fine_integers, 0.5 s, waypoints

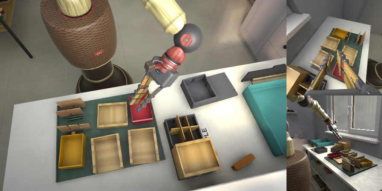R 678 -31 239, 3 -66 -75, -100 -4 0, 21. Camera 939 -174 853, -40 25 -88, 55 84 -1
67807,-3065,23925,18401,-17698,6976,2056

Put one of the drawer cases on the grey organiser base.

73084,-2975,22487,12848,-21206,4962,2056
